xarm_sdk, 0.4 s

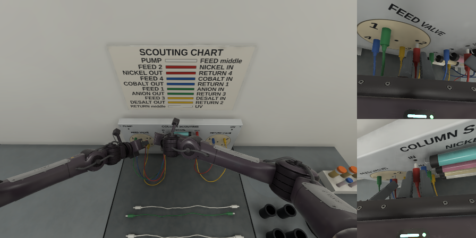R 573 75 228, 67 25 -70, -1 -94 -34, 12. L 573 174 174, 65 -43 -63, -1 -83 56, 12. Base. Head 0 48. Camera 136 2 851, 67 0 -75, 0 -100 0
right.set_servo_cartesian([573.4, 75.5, 227.8, -154.1, -38.6, -17.4])
right.set_gripper_position(96)
left.set_servo_cartesian([572.9, 173.6, 173.6, 138.2, -32.5, 25.1])
left.set_gripper_position(95)
base.move(0.0, 0.0, 0.0)
head.move(0.0, 48.0)

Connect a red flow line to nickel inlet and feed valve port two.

right.set_servo_cartesian([586.0, 75.9, 229.3, -154.1, -38.7, -17.4])
right.set_gripper_position(2)
left.set_servo_cartesian([584.8, 173.7, 175.3, 138.2, -32.5, 25.1])
left.set_gripper_position(3)
head.move(0.2, 48.0)
